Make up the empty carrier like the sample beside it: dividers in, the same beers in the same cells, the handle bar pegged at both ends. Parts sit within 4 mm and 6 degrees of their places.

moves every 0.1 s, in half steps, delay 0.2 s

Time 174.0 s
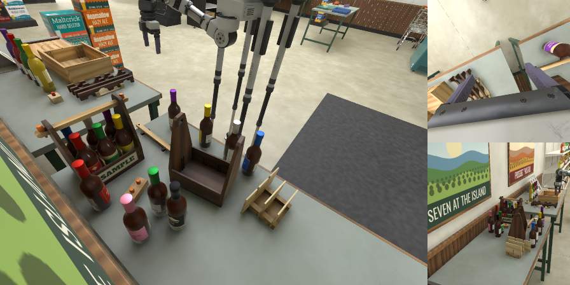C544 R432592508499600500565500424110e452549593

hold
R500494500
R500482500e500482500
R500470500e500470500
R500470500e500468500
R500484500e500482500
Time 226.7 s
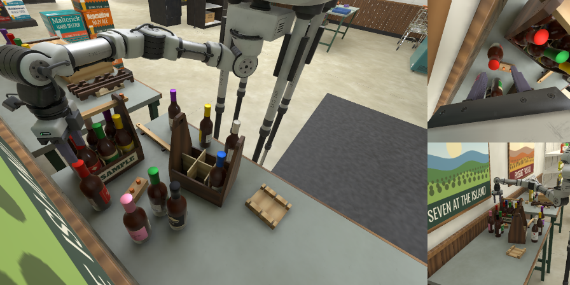C544 R416604340499600500483500599052e453556421

R495536488
R495554485500498500500
R496558486
R498552490
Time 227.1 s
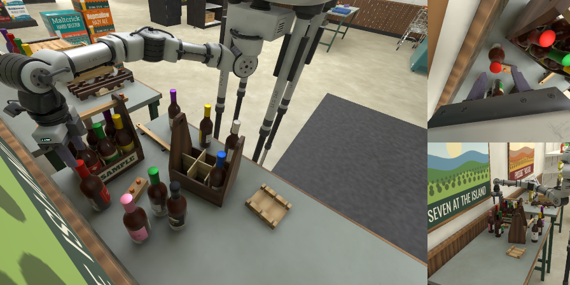C544 R415608338499600500483500599052e453557420

R499538499
R499520501
hold
hold
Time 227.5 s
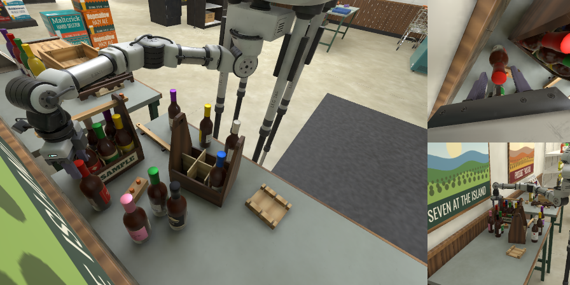C544 R415618337499600499483500598052e452563419

hold
R500500500
R500500500500500500460
R500500500500500500460
R500500500500500500460
hold
R500500500500500500460
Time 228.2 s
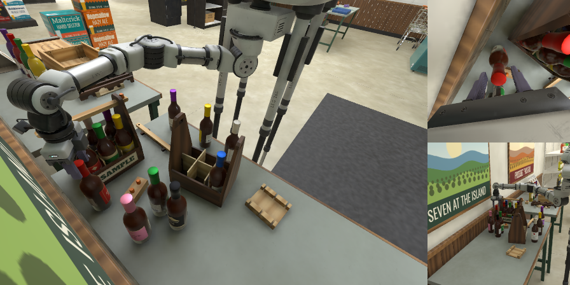C544 R415618337499600499483501598042e452563419

R500500500500500500473
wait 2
R500490500
R503470500500498500500
R511440502500490500500
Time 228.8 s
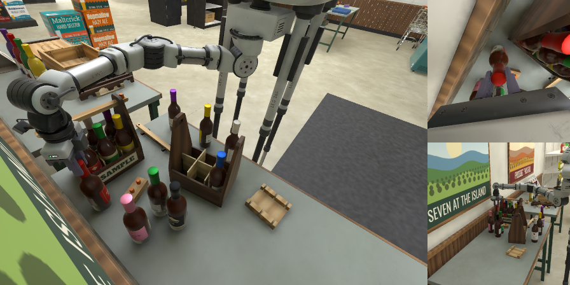C544 R415618337499600499483500598027e452563419

R526412504500482500500
R546394509499472499500
R566388511497462500500
R582392517499456501500
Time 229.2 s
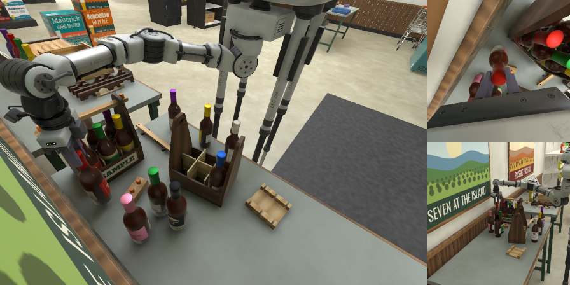C544 R420603337500600500471500596027e453555420

R590400522500452500500
R598408523500446500500
R602416527500442500500
R606424531500440500500
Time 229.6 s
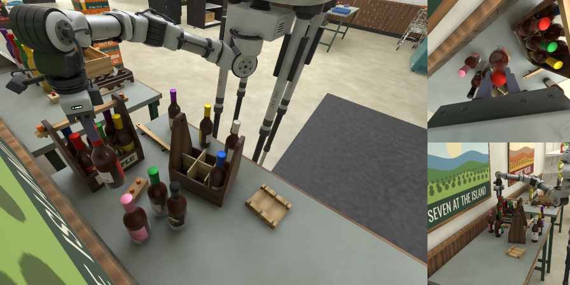C544 R437583341500600499441500581027e454545428

R611430535499440499500
R612440537499438499500
R615448539500436500500
R617456543500436500500e501492514
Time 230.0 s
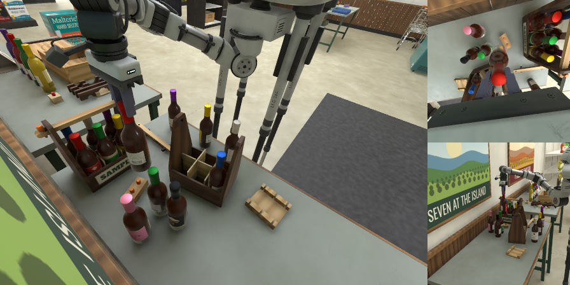C544 R459570348500600499413500550027e455538434

R620464546500438500500
R621474547499438499500
R624482547499440499500
R624494544499442499500
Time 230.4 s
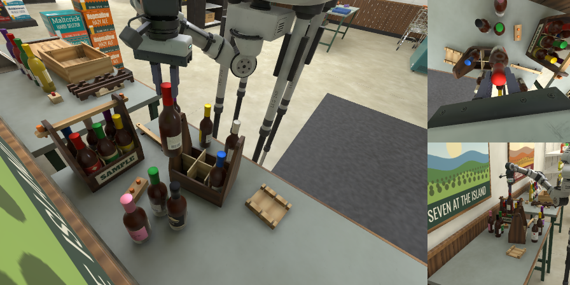C544 R483563357500600499400500508027e455537436

R623510543500446500500
R618532536500450500500
R609552528500454500500
R589572518501460499500
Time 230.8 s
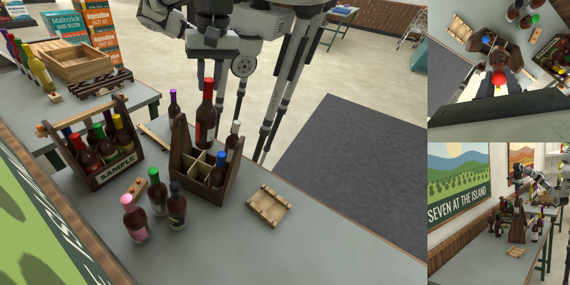C544 R508565366500600499405499470027e455538432

R563588508501466499500
R538586502501476499500
R518570500500486500500
R506542500500494500500
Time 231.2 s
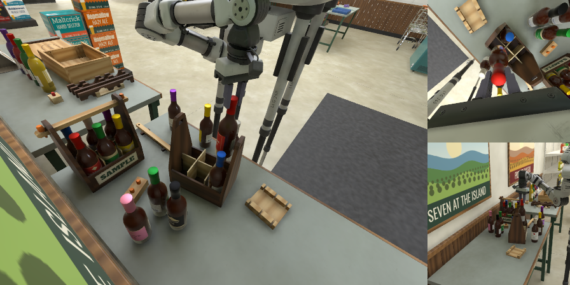C544 R521582369500600499415499448027e455544425

R501516501
R500500500
R500496500
hold
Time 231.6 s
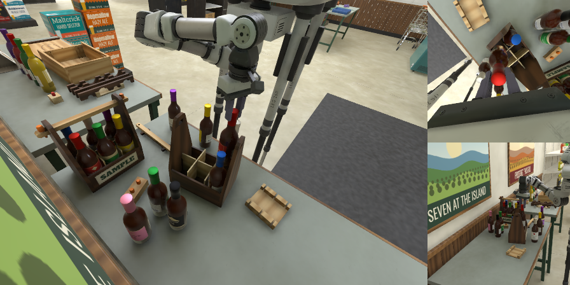C544 R522588369500600499416500446027e454547424

R503500497
R508508488
R509518487
R507528490501500499500
R503538497e494528492
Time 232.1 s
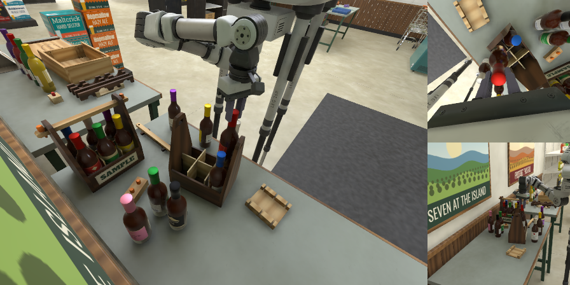C544 R523589368500600499416499446027e454547423

R500546500e494530495
R500554500
R500562500
R501566501
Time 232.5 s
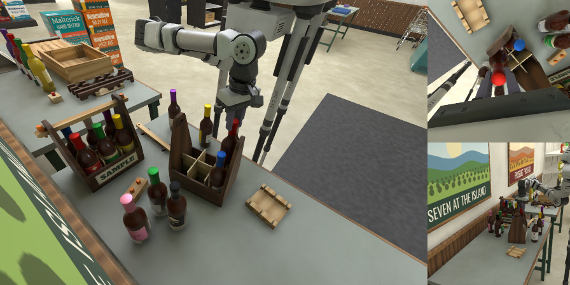C544 R524598366501600499416500446027e453553421

R500564503
R499554501
R500540500
R500522500
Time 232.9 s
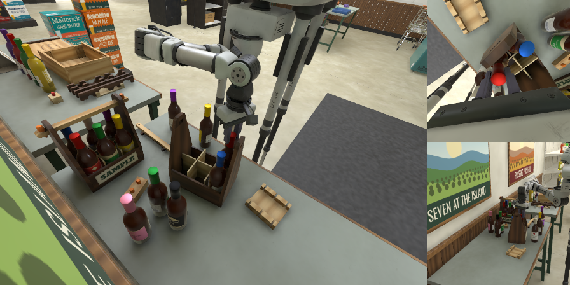C544 R524612366501600499416500446027e452559421

R501508501
hold
hold
hold
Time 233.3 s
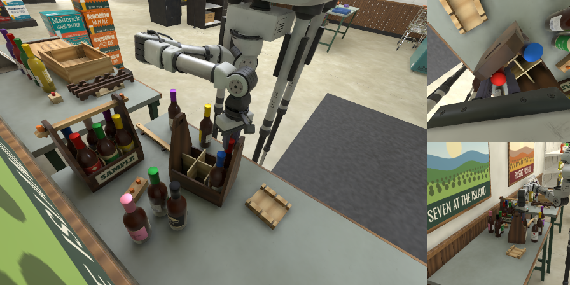C544 R524616366501600499416500446027e452560421

R500504500500500500525
hold
hold
hold
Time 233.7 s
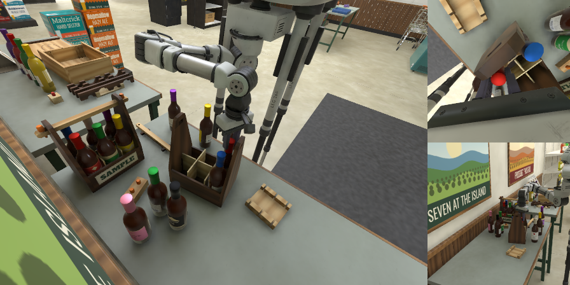C544 R524616367501600499416500446027e452560421

hold
hold
R500490500
R500472500
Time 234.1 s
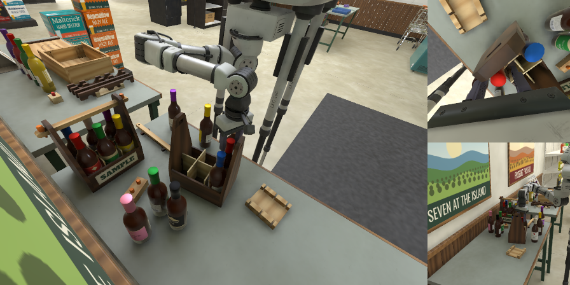C544 R524616367501600499416500446052e452561421

R494448497
R487430494
R470422486500498500500
R446422473500496500500
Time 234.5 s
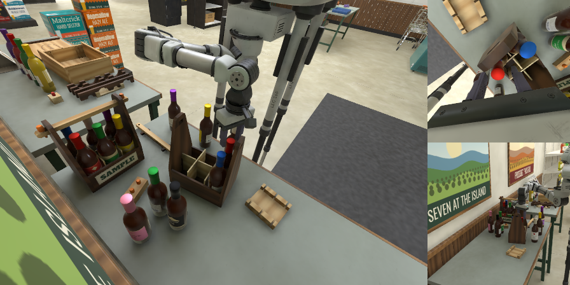C544 R523609366501600499416500446052e452558421

R423434460501494499500
R408448452501494501500e500470527
R401466446501494501500e501474520
R398480440500494500500e500488508
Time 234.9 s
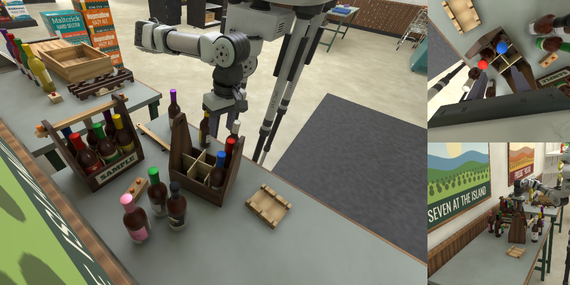C544 R511595360501600499418501443052e452553425

R395496438500494500500
R393510436499494501500
R396522439499492501500
R401534440
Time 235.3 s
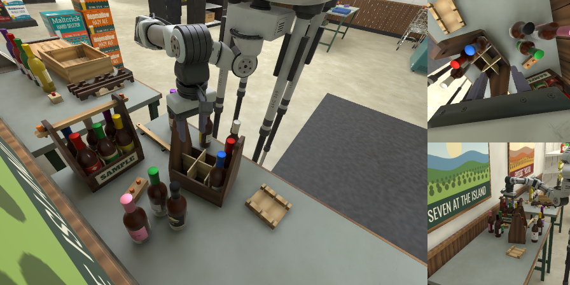C544 R488591346501600500421501439052e452551426

R412548445500494503500
R430558456
R453560471
R477554484
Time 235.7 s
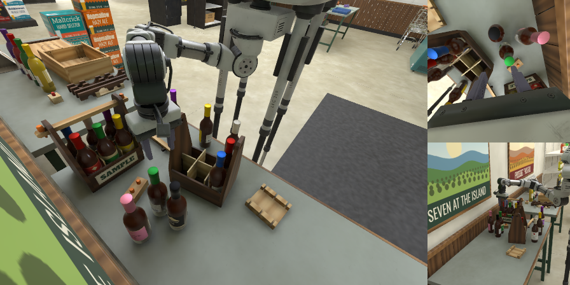C544 R470600336501600500423501436052e452557422

R493536493
R500518497
hold
hold
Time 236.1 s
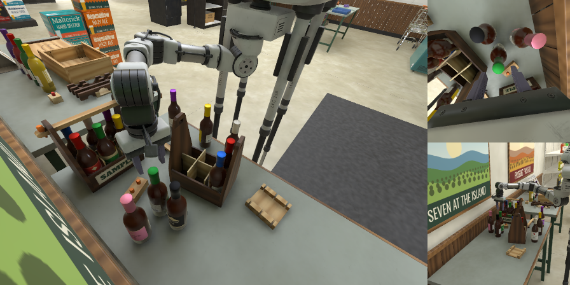C544 R467607333500600500423500436052e452561421

hold
R501512501500498500500
R501526501
R500540503
R500542500
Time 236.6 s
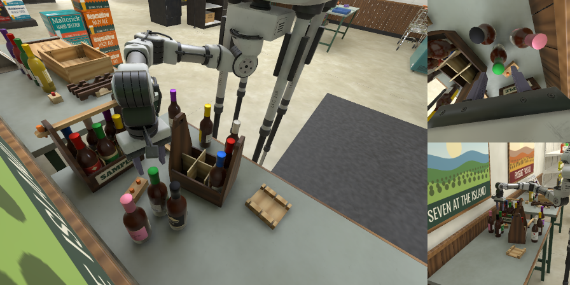C544 R467609334500600500424500435052e451562421

R500538500
R500528500
R500514500
hold
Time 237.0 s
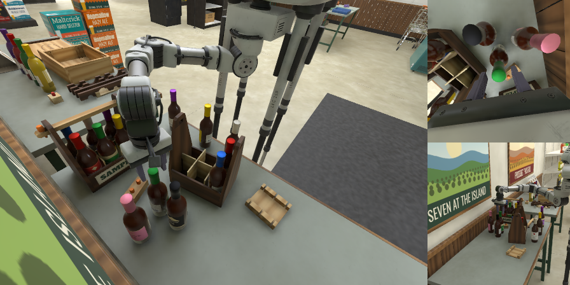C544 R467617334500600500424500435052e451565422

hold
hold
R500500500
R500500500500500500460
R500500500500500500460
R500500500500500500460
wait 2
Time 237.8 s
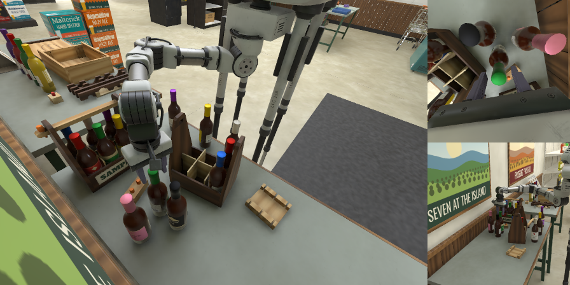C544 R467618334500600500424500435052e451566422

R500500500500500500462
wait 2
R500490500
R501472501
R506440508
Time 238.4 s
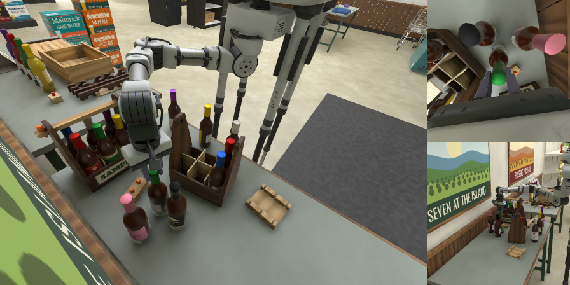C544 R467618334500600500424500435028e451566422

R517412520
R530394538
R545392554497502500500e502438540
R557398565497504500500e507422552
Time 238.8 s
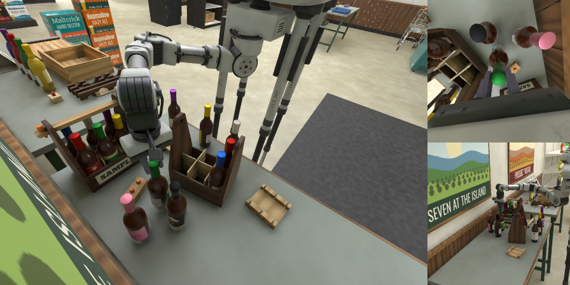C544 R469606336500600500424500435028e451558424

R569408573500506500500e510426552
R579420579501508501500e510440549
R585432585500510500500e508454551
R589448586500510500500e505468545
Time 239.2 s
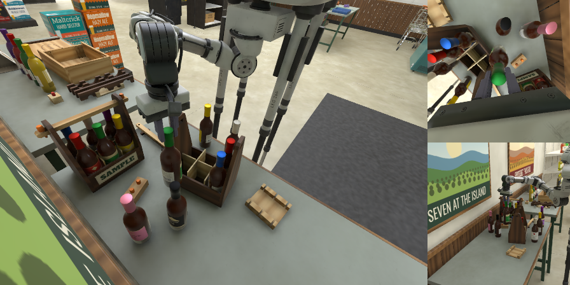C544 R481586350500600500422500438028e452544434

R591466587500510500500e502484537
R585494579500508500500
R570524566500506500500
R548542546500504500500
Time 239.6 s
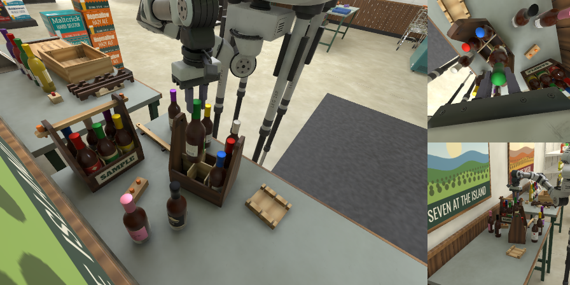C544 R499578367500600499418499443028e453540442

R524548524
R509536508
R501516501
hold
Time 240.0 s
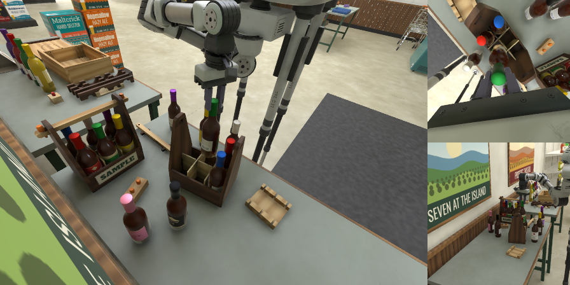C544 R507587375500600499416499445028e452542445

R500496500
hold
R501504499500502500500
R506512497501502499500
R507524498
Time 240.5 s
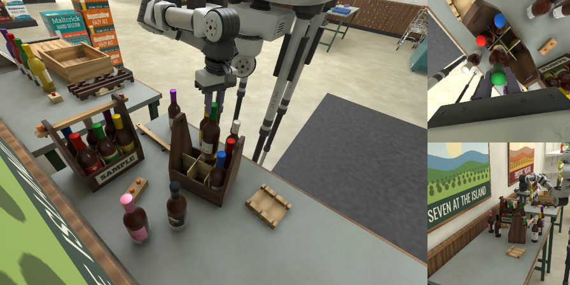C544 R507588375500600499416499445028e452542445

R503534500
R500542500
R500546500
R500552500501500501500
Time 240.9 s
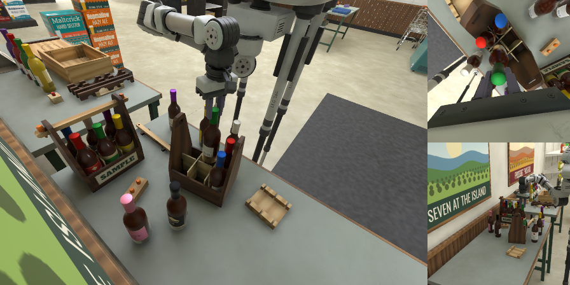C544 R508594375500600500416500446028e451545444

R500560500
R500564500
R500560500
R500550500
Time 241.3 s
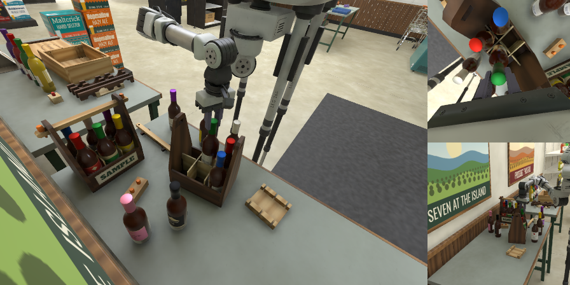C544 R508606375500600500416500446028e450550442

R501536501
R501520501
hold
hold
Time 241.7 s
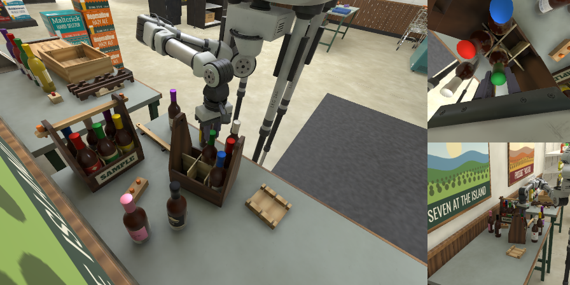C544 R508616375500600500416500446028e449553441

hold
R500506500500500500524
hold
hold
hold
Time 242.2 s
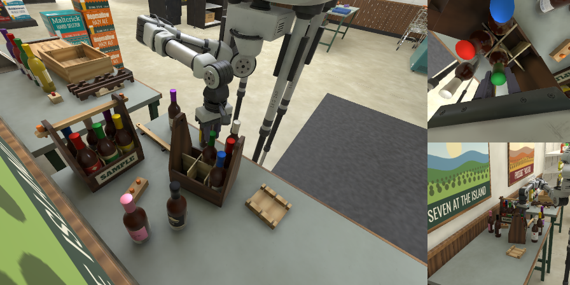C544 R508616375500600500416500446028e449553442

hold
hold
R499486501
R500466500
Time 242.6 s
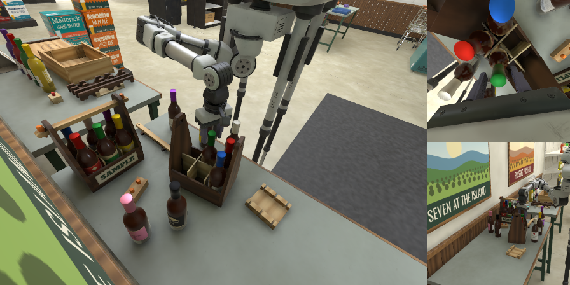C544 R508617375500600500416500446052e449554441

R493442499500496500500
R482420500500488500500
R456412501500476500500
R427416504501464499500
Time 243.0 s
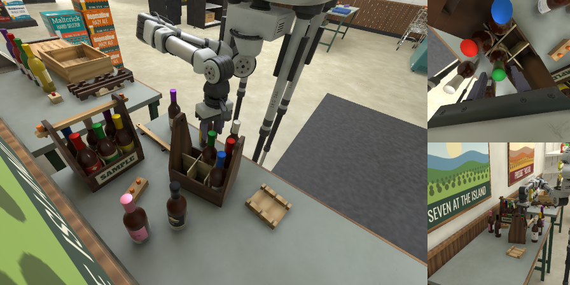C544 R508609375500600500417500444052e450550444

R401430505501454499500
R386450505500448500500e500506557
R378476504500446500500e504496558
R377502502499448501500e507494552
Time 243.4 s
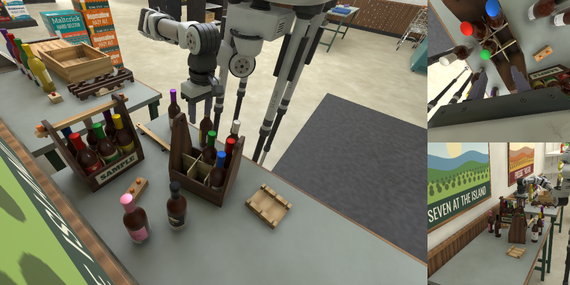C544 R492593375501600500435500424052e449551454

R385528502499452501500e501516538
R398550500499458501500
R425560500501468501500
R456558498501478501500
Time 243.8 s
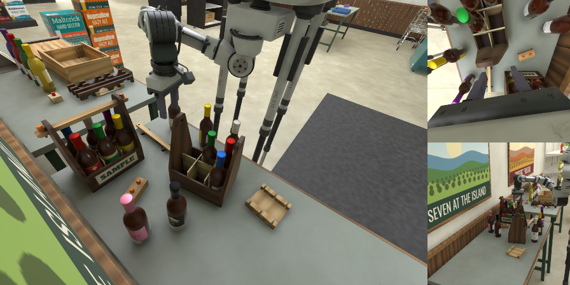C544 R468594376500600499464499407052e449553462

R482542500500488503500
R493520499499494501500
hold
R501500499500500500500
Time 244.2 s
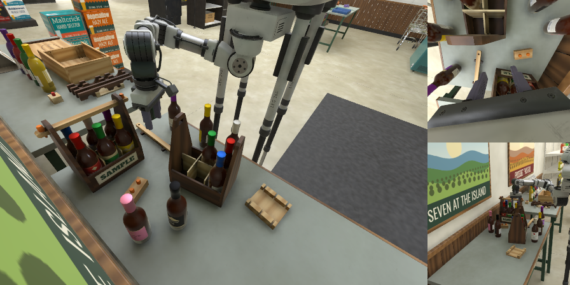C544 R460604375500600500478500403052e448559463

hold
hold
hold
B499500499
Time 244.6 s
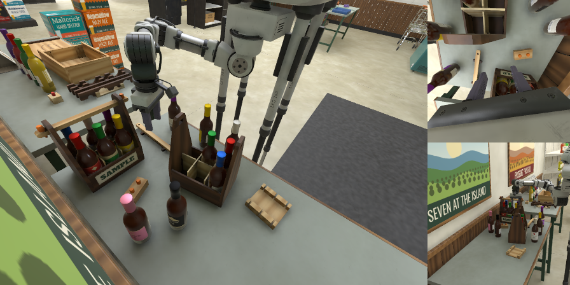C544 R460604375500600500478500402052e448559463

B492503492
B480507477
B467513460
B455518445
B447521435
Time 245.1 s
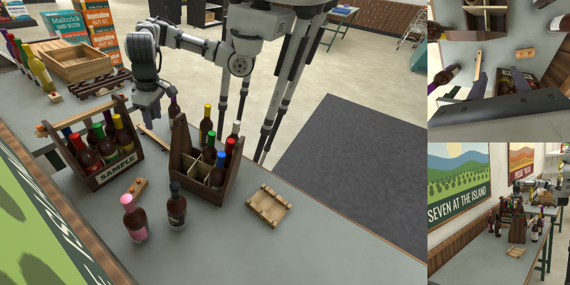C544 R459605382500600500474500403052e453559474

B443523430
B443524430
B447522435
B455518444
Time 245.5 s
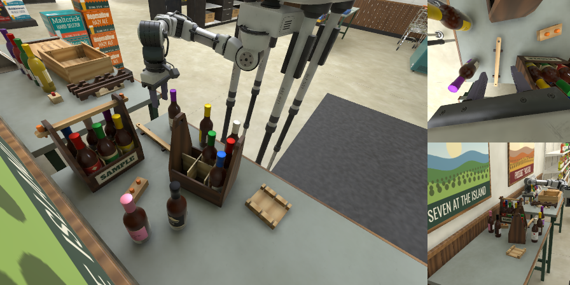C544 R460604417500600500457500410052e471559509

B466513458
B480508474
hold
hold
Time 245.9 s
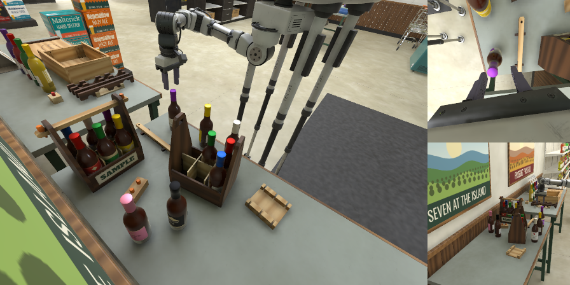C544 R466604443500600499444499417052e488559530

hold
hold
hold
hold
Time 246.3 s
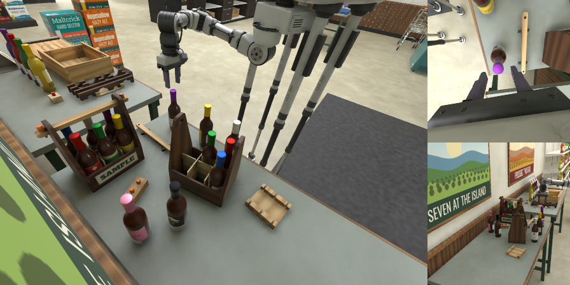C544 R466604444500600500444500417052e487559530

hold
R497518503
R496536507500502500500
R496554507
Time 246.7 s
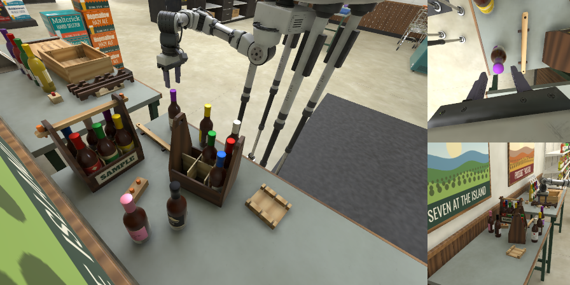C544 R466604444500600500444500417052e487560530

R496558504500502500500
R497550503
R499536501
R500520500
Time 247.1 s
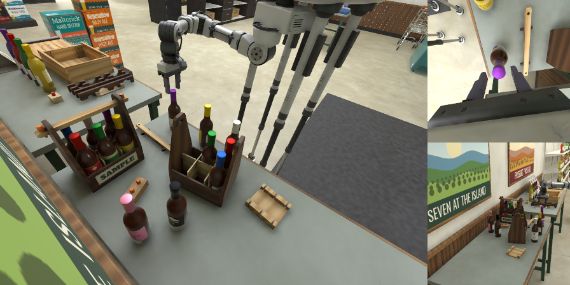C544 R465615445500600500443500418052e487565532

hold
hold
hold
R500500500500500500460
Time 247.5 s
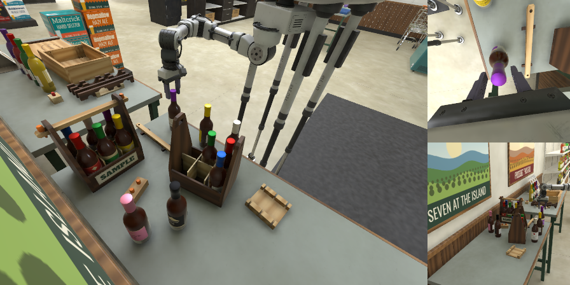C544 R465618445500600500443500418052e487566532

R500500500500500500460
R500500500500500500460
R500500500500500500460
R500500500500500500471
hold
